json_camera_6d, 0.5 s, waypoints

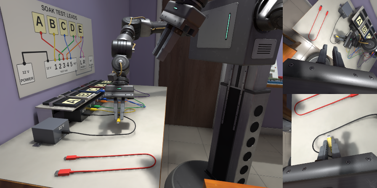R -86 88 613, -1 97 -24, -100 -1 -2, 11. L 48 -105 416, -47 79 39, -29 -56 77, 17. Base. Camera 321, 2 -96 -29
{"right": {"position": [-0.086, 0.088, 0.613], "rotation": [0.020, -0.236, -0.972, -1.000, -0.010, -0.018], "gripper": 0.011}, "left": {"position": [0.048, -0.105, 0.416], "rotation": [-0.829, -0.252, -0.499, -0.295, -0.561, 0.774], "gripper": 0.017}, "base": [0.000, 0.000, 0.000]}

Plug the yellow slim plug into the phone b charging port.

{"right": {"position": [-0.109, 0.023, 0.626], "rotation": [-0.453, -0.284, -0.845, -0.845, -0.164, 0.509], "gripper": 0.000}, "left": {"position": [0.048, -0.105, 0.416], "rotation": [-0.829, -0.252, -0.499, -0.295, -0.561, 0.774], "gripper": 0.017}, "base": [0.000, 0.000, 0.000]}
